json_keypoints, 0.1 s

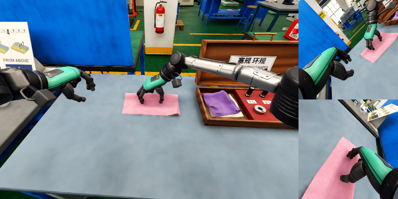R 580 31 15, 0 0 -100, -1 100 0, 70, tips 15 4 124, 24 89 125, 6 89 125, -10 40 66, -21 39 59. L 465 244 153, 33 -10 -94, -88 31 -34, 29, tips 15 -25 124, 24 -69 125, 6 -69 125, -10 -41 66, -22 -40 59. Base. Head 4 36. Camera 149 6 442, 72 6 -70, 7 -100 -1
{"right": {"points": [580.1, 30.4, 134.8, 580.4, -14.3, 14.7, 579.7, 75.5, 14.9], "thumb": [14.9, 4.1, 124.3], "index": [23.5, 89.0, 125.4], "middle": [6.2, 88.7, 124.8], "ring": [-9.9, 40.1, 65.9], "little": [-21.5, 38.6, 59.3]}, "left": {"points": [426.0, 256.4, 265.8, 443.7, 251.5, 144.7, 487.0, 236.2, 161.6], "thumb": [15.3, -24.8, 124.3], "index": [24.0, -68.7, 125.0], "middle": [6.1, -68.6, 125.5], "ring": [-10.1, -40.7, 66.0], "little": [-21.9, -39.6, 59.2]}, "base": [0.0, 0.0, 0.000], "head": [0.071, 0.628]}

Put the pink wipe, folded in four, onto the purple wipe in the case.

{"right": {"points": [580.3, 29.9, 132.3, 580.4, -15.3, 12.4, 579.7, 74.8, 12.2], "index": [23.5, 89.2, 125.4], "middle": [6.1, 89.1, 125.0], "ring": [-10.0, 40.1, 66.1], "little": [-21.3, 38.6, 59.4]}, "left": {"points": [426.4, 256.4, 265.6, 444.0, 251.5, 144.5, 487.2, 236.2, 161.3], "thumb": [15.2, -24.5, 124.6], "ring": [-10.1, -40.7, 66.1], "little": [-21.4, -39.7, 58.7]}, "base": [0.0, 0.2, 0.000]}
